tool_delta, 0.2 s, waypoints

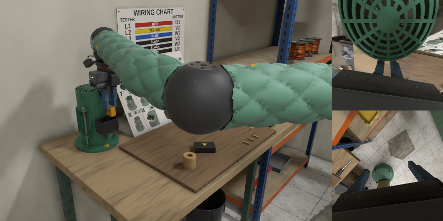R 900 163 1299, 0 100 0, 96 0 29, 110. L -186 329 850, 0 100 0, 71 -1 70, 17. Base. Camera 1296, 0 38 93, 100 0 0

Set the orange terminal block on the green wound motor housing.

R500500500 L499500506500500500483 B500500500
